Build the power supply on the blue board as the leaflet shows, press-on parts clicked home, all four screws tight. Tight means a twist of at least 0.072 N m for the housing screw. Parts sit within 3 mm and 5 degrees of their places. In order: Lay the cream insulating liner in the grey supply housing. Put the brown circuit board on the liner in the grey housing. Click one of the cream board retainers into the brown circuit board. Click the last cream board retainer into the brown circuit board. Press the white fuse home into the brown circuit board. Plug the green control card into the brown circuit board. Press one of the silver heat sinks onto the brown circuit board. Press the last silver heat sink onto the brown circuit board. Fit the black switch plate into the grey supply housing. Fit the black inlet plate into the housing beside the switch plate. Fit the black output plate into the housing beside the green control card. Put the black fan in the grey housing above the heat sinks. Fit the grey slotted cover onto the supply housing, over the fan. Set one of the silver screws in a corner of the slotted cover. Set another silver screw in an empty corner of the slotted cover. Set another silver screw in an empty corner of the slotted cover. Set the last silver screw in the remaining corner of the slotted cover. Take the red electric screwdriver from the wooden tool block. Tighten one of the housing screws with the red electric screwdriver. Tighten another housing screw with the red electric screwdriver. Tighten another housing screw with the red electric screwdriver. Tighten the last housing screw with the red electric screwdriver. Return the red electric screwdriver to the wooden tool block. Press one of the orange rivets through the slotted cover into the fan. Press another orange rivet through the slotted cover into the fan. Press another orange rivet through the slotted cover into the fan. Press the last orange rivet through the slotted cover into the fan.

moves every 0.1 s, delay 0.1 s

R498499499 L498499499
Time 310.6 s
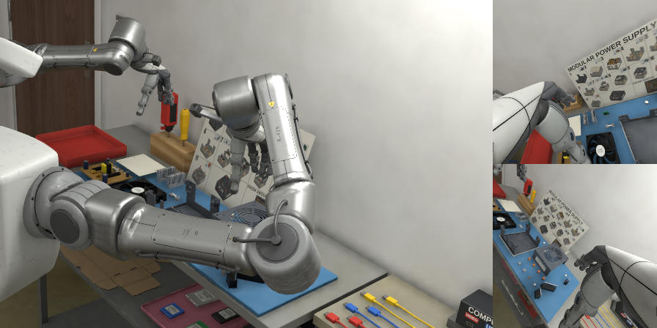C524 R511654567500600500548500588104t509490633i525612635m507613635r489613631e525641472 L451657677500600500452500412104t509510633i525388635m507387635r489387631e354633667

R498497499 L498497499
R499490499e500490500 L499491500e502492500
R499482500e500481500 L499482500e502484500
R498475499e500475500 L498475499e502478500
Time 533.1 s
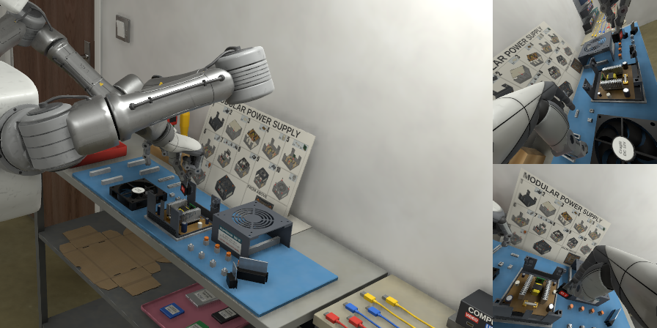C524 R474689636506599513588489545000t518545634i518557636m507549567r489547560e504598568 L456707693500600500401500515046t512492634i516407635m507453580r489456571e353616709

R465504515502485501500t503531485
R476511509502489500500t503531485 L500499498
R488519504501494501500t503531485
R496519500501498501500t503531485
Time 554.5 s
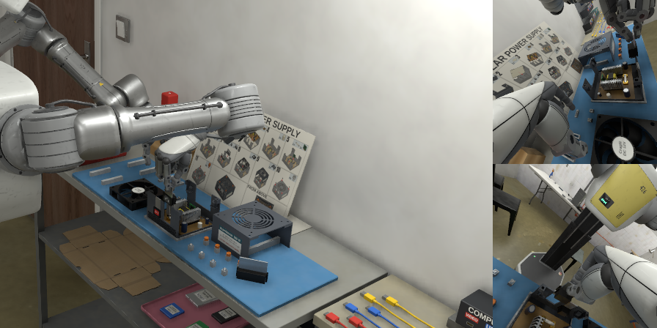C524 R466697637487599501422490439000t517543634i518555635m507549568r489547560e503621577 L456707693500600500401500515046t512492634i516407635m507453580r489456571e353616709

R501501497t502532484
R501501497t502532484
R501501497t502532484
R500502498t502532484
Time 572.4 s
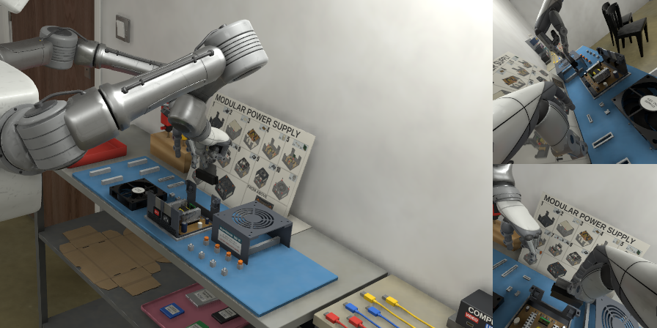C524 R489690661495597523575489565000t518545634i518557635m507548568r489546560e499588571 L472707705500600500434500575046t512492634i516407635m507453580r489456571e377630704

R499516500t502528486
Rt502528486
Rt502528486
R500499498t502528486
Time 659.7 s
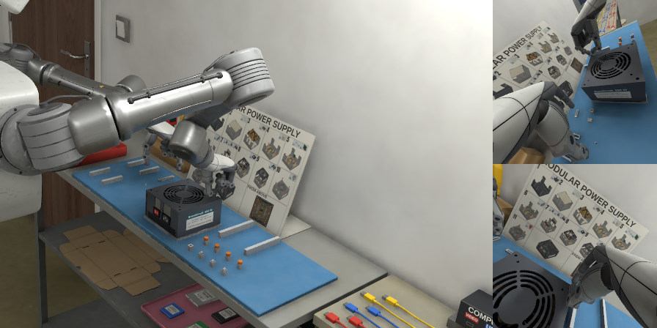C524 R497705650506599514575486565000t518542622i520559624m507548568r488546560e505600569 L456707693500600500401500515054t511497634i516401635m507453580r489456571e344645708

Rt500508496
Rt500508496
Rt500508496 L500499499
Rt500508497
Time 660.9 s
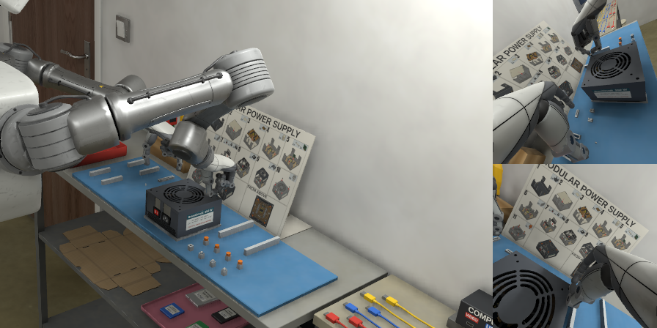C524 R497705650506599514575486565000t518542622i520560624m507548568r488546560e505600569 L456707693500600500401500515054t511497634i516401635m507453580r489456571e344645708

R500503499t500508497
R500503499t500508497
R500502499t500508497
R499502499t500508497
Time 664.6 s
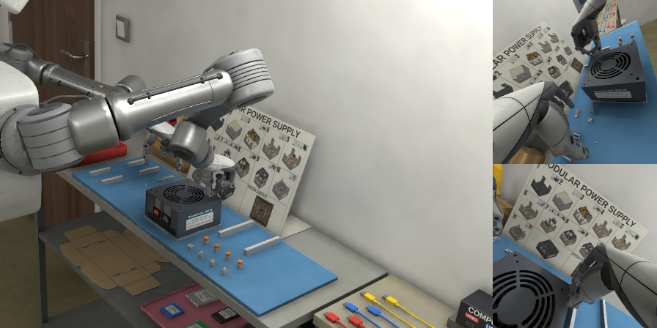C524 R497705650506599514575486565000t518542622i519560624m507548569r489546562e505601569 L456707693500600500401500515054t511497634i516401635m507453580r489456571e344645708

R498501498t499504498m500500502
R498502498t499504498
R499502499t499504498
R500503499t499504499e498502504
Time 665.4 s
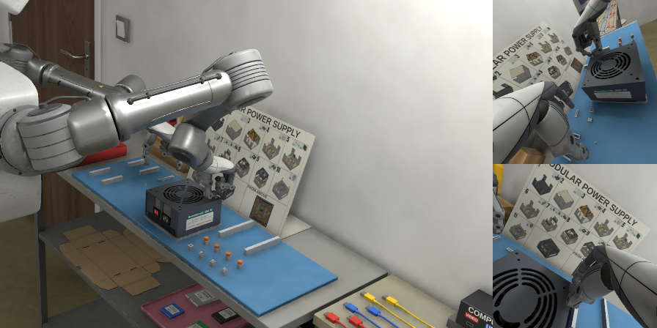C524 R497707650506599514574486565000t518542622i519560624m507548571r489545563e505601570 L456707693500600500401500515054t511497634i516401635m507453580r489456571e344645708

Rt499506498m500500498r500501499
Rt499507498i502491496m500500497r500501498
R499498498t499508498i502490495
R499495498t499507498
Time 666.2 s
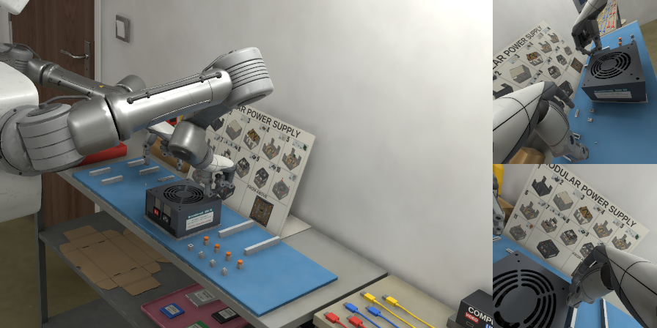C524 R497706650506599514574486565000t518543622i519560625m507549568r489546561e505600569 L456707693500600500401500515054t511497634i516401635m507453580r489456571e344645708

R500499499t498503499i501495497m500499502r500500501
R501499500t498503499
R502499501t499503499m500499503r500499502
R502501500t499504498
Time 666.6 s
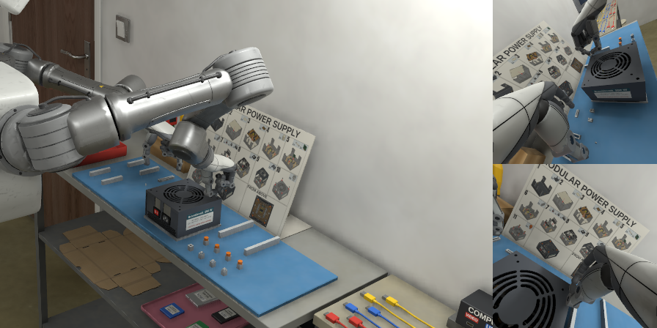C524 R497706650506599514575486565000t518542622i519559625m507548569r489546562e505600569 L456707693500600500401500515054t511497634i516401635m507453580r489456571e344645708

R501503499t498504498
R500503498t498504498
R499503498t498504499
Rt498504499
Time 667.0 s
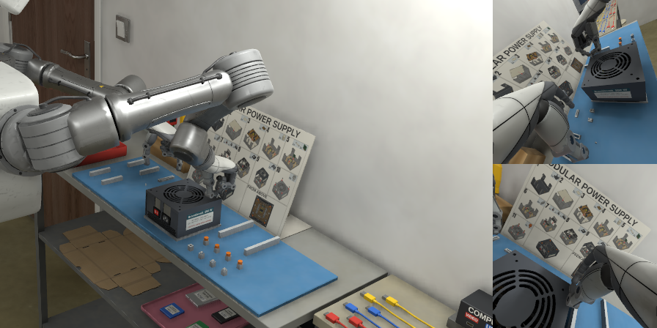C524 R498707651506599514575486565000t518542622i520559624m507548571r489545563e505601569 L456707693500600500401500515054t511497634i516401635m507453580r489456571e344645708

Rt498504499
Rt498504498
Rt498505498
R500499499t498505498
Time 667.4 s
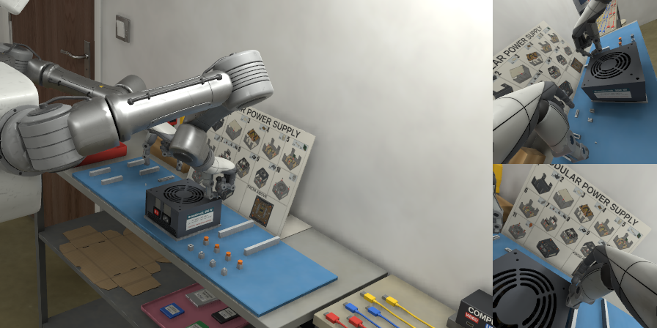C524 R498707650506599514575486565000t518541623i520559624m507548571r489545563e505602570 L456707693500600500401500515054t511497634i516401635m507453580r489456571e344645708

R500500499t498505498
R500501499t499505498
R500501499t499505498
Rt499506497
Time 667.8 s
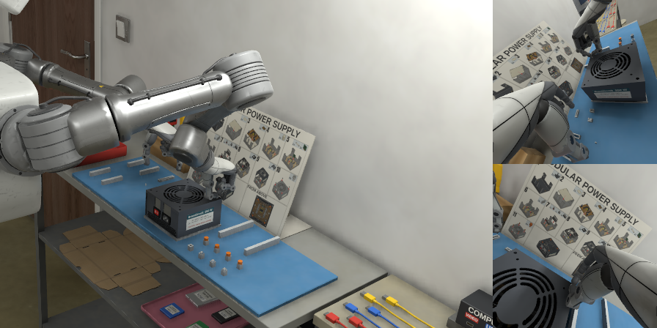C524 R498708650506599514575486565000t518541623i520558624m507548571r489545563e505602570 L456707693500600500401500515054t511497634i516401635m507453580r489456571e344645708

Rt499507497
Rt499508497i500495498m500500499r500500499
Rt499506498i500496498
Rt500502499i501499499
Rt500499500i501500500m500500501r500500501
Ri500501500m500500501r500500501
Rt500499500i500502500
Rt500498500
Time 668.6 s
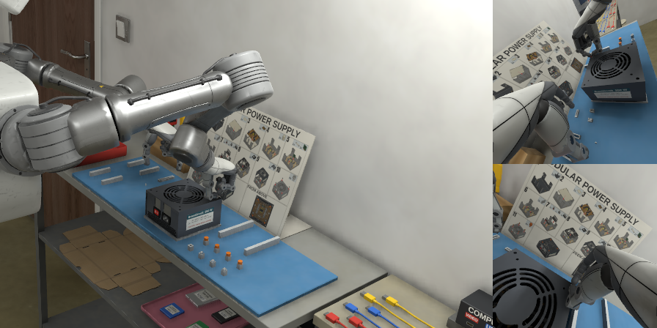C524 R498708651506599514575486565000t518540622i520558624m507548571r489545563e505602570 L456707693500600500401500515054t511497634i516401635m507453580r489456571e344645708

Rt499496500i499504500
Rt499494500i499507500m500500503r500499502
Rt500496500i499506500m500499506r500499505
Rm499500506r500499506
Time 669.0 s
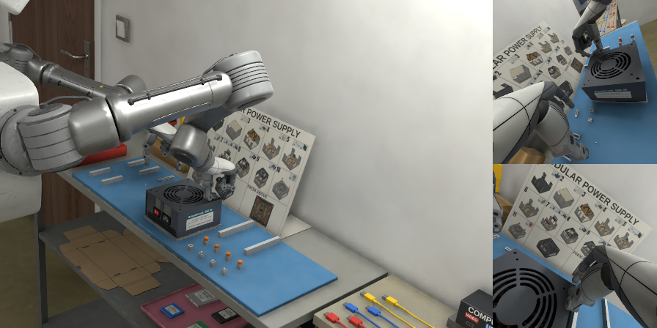C524 R498708651506599514575486565003t517536622i519563624m507548571r489545563e505602570 L456707693500600500401500515054t511497634i516401635m507453580r489456571e344645708

Rm499500506r501499505
R500494498r501499504
R500488498
R500482499m500500501
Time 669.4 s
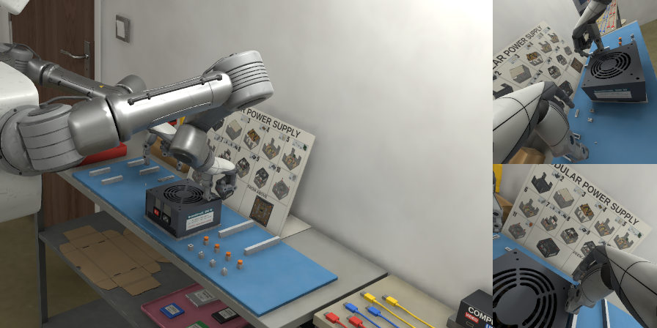C524 R498707650506599514575486565007t517534622i519567624m506547579r489543570e505602569 L456707693500600500401500515054t511497634i516401635m507453580r489456571e344645708

R500480499
R500486499
R499494499
hold
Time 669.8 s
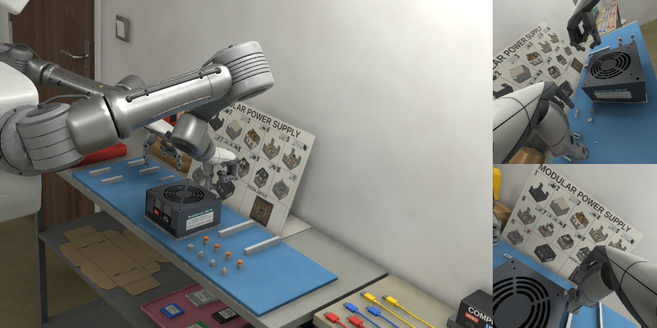C524 R498700651506599514575486565007t517534622i519567624m506547580r490543571e504597567 L456707693500600500401500515054t511497634i516401635m507453580r489456571e344645708

hold
R498505480499500501500t500499500i499501500
R495511461497500501500
R494514452496500502500
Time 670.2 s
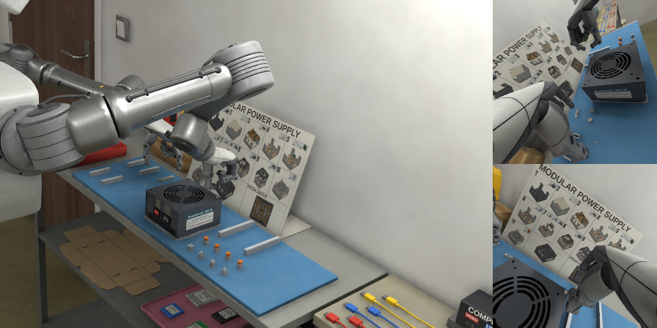C524 R497701648506599513575487565007t517534622i519567624m506547580r490543571e505597566 L456707693500600500401500515054t511497634i516401635m507453580r489456571e344645708

R494514452495500502500e509502482
R494514453495500502500e508502482
R494514453495500502500e508503481
R494514454495501502500e508505481
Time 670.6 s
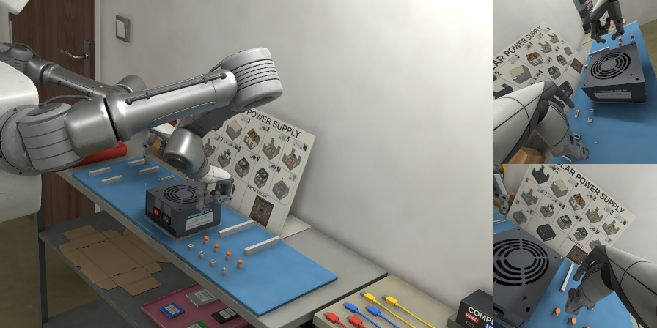C524 R494707628503600507575493566008t517533622i518568624m507547580r490543571e509597557 L456707693500600500401500515054t511497634i516401635m507453580r489456571e344645708

R494514455495501502500e508506482
R495516464e507510487
R497518475497500501500
R498522486
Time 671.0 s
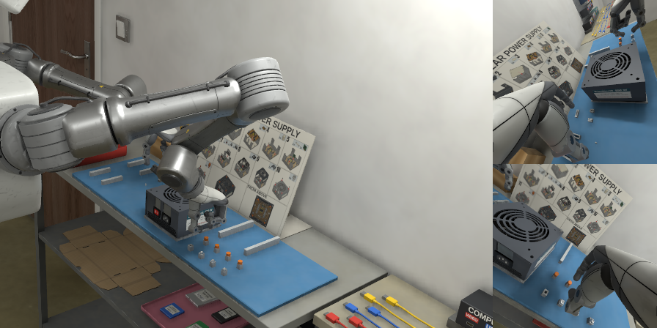C524 R491713611501600502575498566008t517533622i518568624m507547580r490543571e512600549 L456707693500600500401500515054t511497634i516401635m507453580r489456571e344645708

R499522495
R499514499
R499505499
R499499499
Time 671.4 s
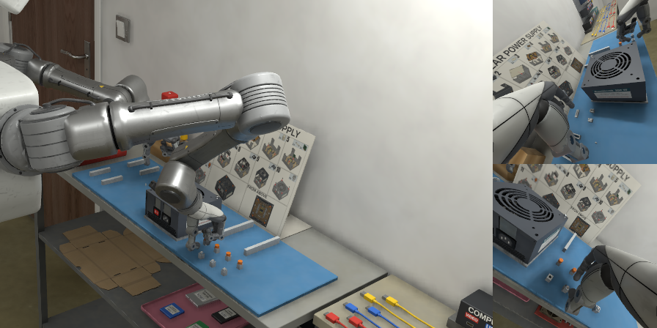C524 R491722608500600500575500566008t517533622i518568624m507547580r490543571e513607550 L456707693500600500401500515054t511497634i516401635m507453580r489456571e344645708

hold
hold
hold
hold
hold
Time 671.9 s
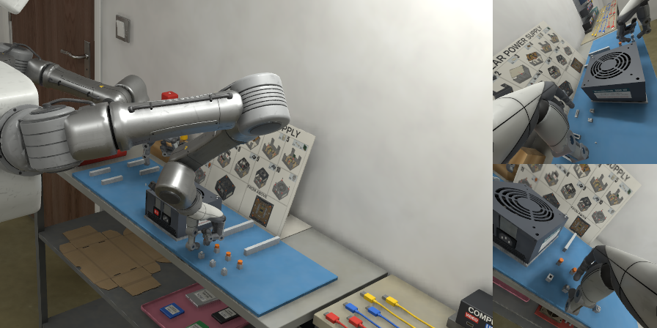C524 R491722608500600500575500566008t517533622i518568624m507547580r490543571e513607550 L456707693500600500401500515054t511497634i516401635m507453580r489456571e344645708

R499505500
R499511500
R499513500
R499511500
R499506499
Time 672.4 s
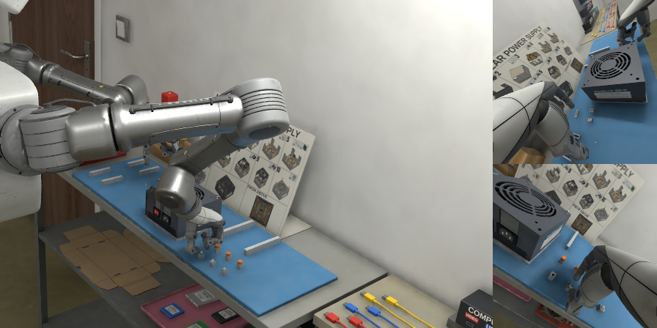C524 R490726608500600500575500566008t517533622i518568624m507547580r490543571e514610551 L456707693500600500401500515054t511497634i516401635m507453580r489456571e344645708

hold
hold
hold
Rt501504500i501496500
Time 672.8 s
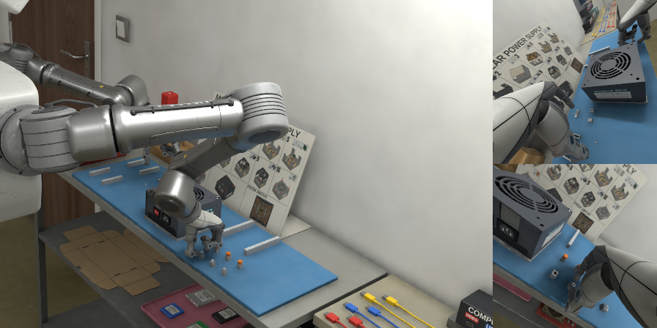C524 R490727608500600500575500566008t517533622i518568624m507547580r490543571e514612552 L456707693500600500401500515054t511497634i516401635m507453580r489456571e344645708

Rt501505500i501495500
Rt501505500i501495500
Rt501505500i500494500
Rt501505500i500495500
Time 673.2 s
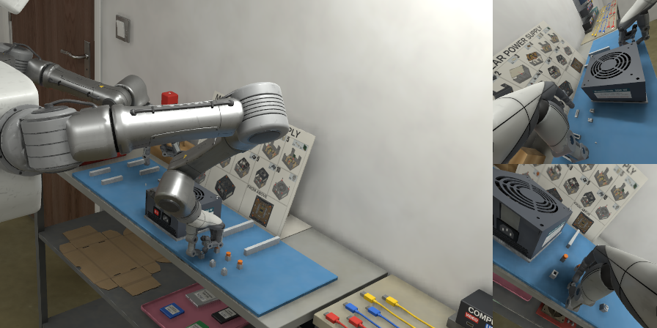C524 R490727608500600500575500566001t518538622i519563624m507547580r490543571e514612552 L456707693500600500401500515054t511497634i516401635m507453580r489456571e344645708

Rt501505500i500494500
Rt500501500i500498499
Rt500503499i501495497r500500499
Rt500504498i501493496m500500497r500500497
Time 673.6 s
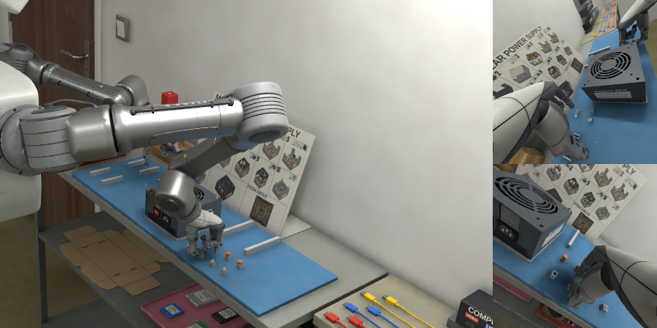C524 R490727608500600500575500566000t518541623i519562625m507547580r490543571e514612551 L456707693500600500401500515054t511497634i516401635m507453580r489456571e344645708

Rt500505498
Rt500505498m500500496r500500497
Rt500505499m500500497r500501497
Rt500505498i501492496m500500497
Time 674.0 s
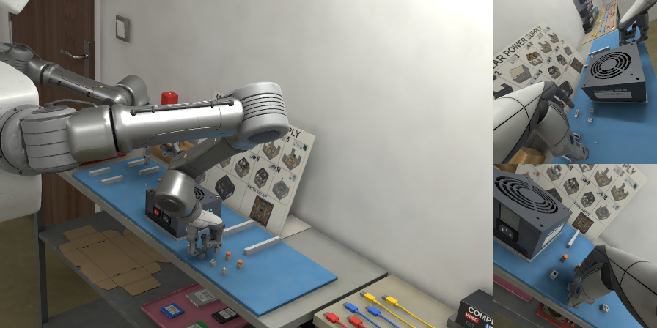C524 R490727608500600500575500566000t518542622i519561625m507547576r490543568e514612551 L456707693500600500401500515054t511497634i516401635m507453580r489456571e344645708

Rt500506498m500500497r500501497
R499498499
R499494499t500506498i502490496m500500497r499501498
R499488499t500507498i502490495m500501497r499501498
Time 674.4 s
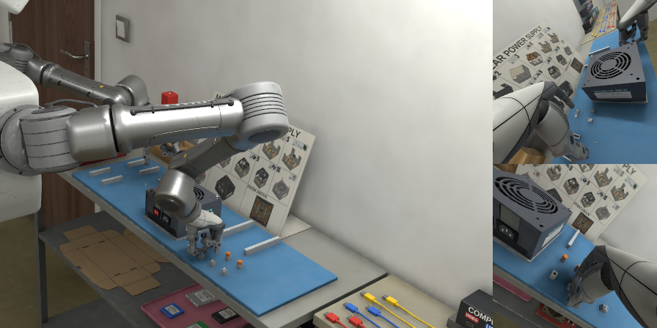C524 R490727608500600500575500566000t518542622i519560624m507547573r490545564e514612551 L456707693500600500401500515054t511497634i516401635m507453580r489456571e344645708

R500483499t501508497r500501498
R500476499t501509496i502491495m500501498r500501498
R500469499e496472493
R499465500t500507497i501492496m500500498r500501498e495467492
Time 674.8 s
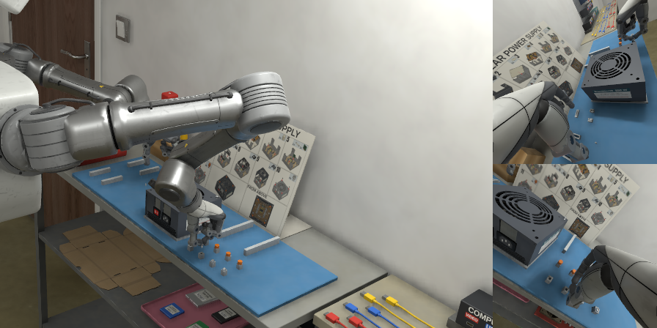C524 R490719608500600500575500566000t518542622i520559624m507548569r489546562e513606549 L456707693500600500401500515054t511497634i516401635m507453580r489456571e344645708

R499463501t501508497e494468490
R498465506501500500500t501509496i501491495e493472494
R496471512t501509496
R493478521501500499500t500507497i501492496
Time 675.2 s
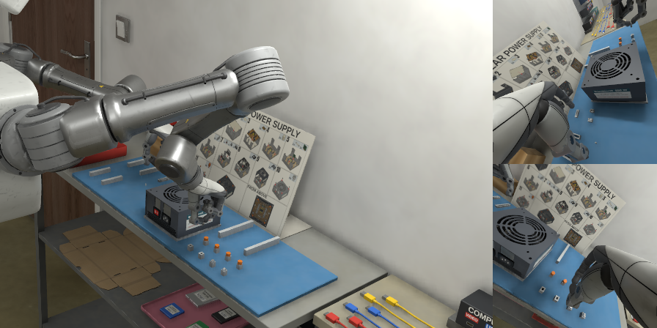C524 R490704610500600501575499566000t518542622i519559624m507548568r489547560e511593546 L456707693500600500401500515054t511497634i516401635m507453580r489456571e344645708

R491484531501500499500t500505498i501495497
R489490541502500499500t500504499i501496498m500500501r500499501
R487496547503499499500t500504499m500500502r500499502
R486499550504499499500t500505498i501495497e486507540
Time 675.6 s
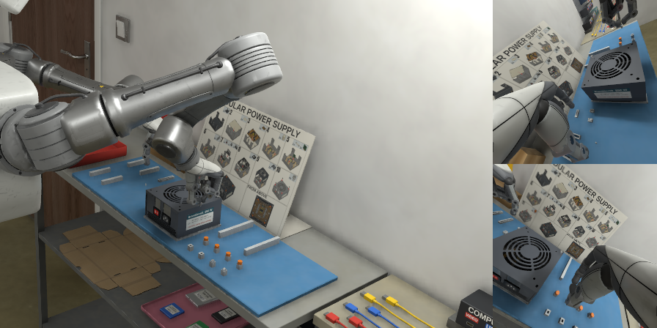C524 R487699624502600503575497566000t518542622i519559624m507548568r489546561e507589554 L456707693500600500401500515054t511497634i516401635m507453580r489456571e344645708

R486499550504500499500t500506498i501494497
R485499551504500498500t500507497i501493497m500500499r500500499
R485499550504500498500t500507497i501493496r500501499
R486499551504500499500t501508497i502492496
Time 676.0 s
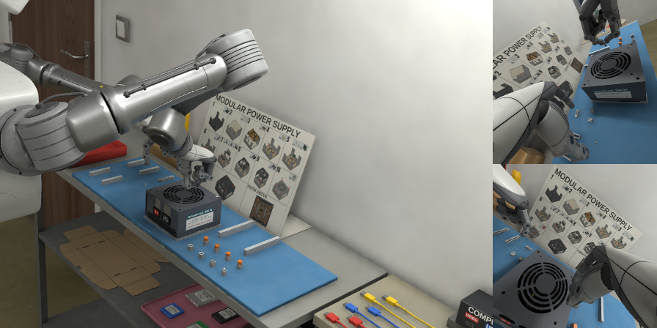C524 R482699647504600507575492566000t518542622i519559624m507548569r489546562e501592571 L456707693500600500401500515054t511497634i516401635m507453580r489456571e344645708

R486499551504500499500t501509496i502491495r500501499
R487500548504500498500t501509496m500501499
R488502543504500498500t501509496
R491508532504499499500t501509496
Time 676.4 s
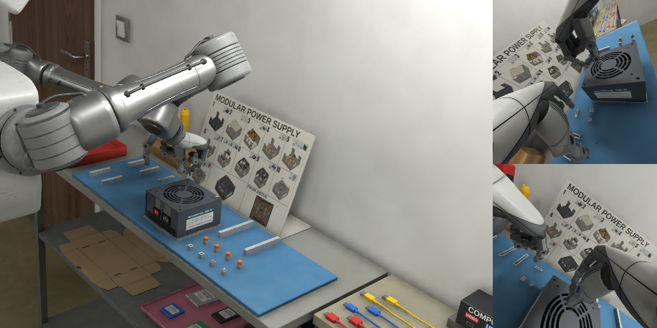C524 R477699668506599511575488565000t518542622i520559624m507549568r489547560e493598586 L456707693500600500401500515054t511497634i516401635m507453580r489456571e344645708

R496518516
R500519503
hold
R500502498t501507498i501493497
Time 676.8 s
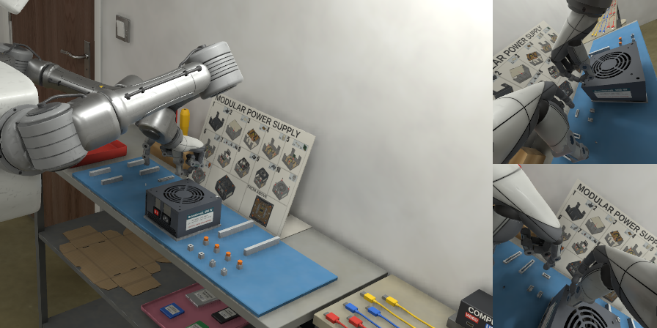C524 R476705675506599513574487565000t518542622i520560624m507549568r489547560e489604592 L456707693500600500401500515054t511497634i516401635m507453580r489456571e344645708

Rt500504499i500496498m500499501
Rm500499502r500499501
Rt500504498m500499503r500499502
Ri501495498
